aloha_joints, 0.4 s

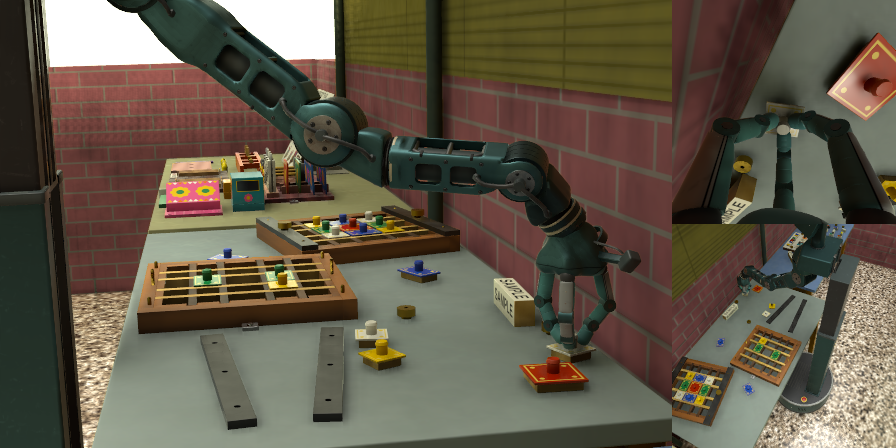R joints 24 44 42 19 -50 150, 626 -216 32, 0 0 -100, -100 3 0, 13, tips 0 -16 151, 12 7 151, -13 7 151. Torso joints 702. Base. Camera 104 -1409 438, 16 97 -19, 98 -17 -3
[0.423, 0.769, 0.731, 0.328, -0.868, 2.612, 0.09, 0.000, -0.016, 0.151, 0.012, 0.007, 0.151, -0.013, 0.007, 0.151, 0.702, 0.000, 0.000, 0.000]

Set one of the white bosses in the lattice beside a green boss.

[0.421, 0.744, 0.888, 0.297, -0.992, 2.664, 0.00, 0.000, -0.010, 0.148, 0.004, 0.002, 0.146, -0.004, 0.003, 0.146, 0.702, 0.000, 0.000, 0.000]
